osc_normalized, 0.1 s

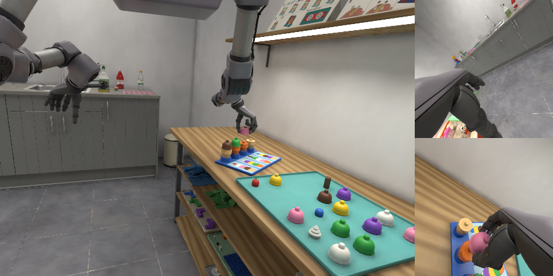R 505 -431 919, 1 0 -100, 0 -100 0, 41, tips 15 16 125, 23 73 126, 5 71 125, -12 41 59, -27 39 54. L 312 333 1008, 9 21 -97, -76 -61 -21, 96, tips 15 12 123, 26 -105 124, 5 -106 125, -16 -106 122, -40 -102 103. Base. Camera -678 14 1211, 94 -20 -27, -19 -98 8

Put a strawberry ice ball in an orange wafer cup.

[0.001, -0.001, -0.052, 0.000, 0.000, 0.000, 0.45, 0.000, 0.000, 0.000, 0.000, 0.000, 0.000, 0.000, 0.000, 0.000, 0.000, 0.000, 0.000, 0.000, 0.000, 0.000, 0.000, 0.000, 0.000, 0.000, 0.000, 0.000, -1.00, 0.000, 0.000, 0.000, 0.000, 0.000, 0.000, 0.000, 0.000, 0.000, 0.000, 0.000, 0.000, 0.000, 0.000, 0.000, 0.000, 0.000, 0.000]
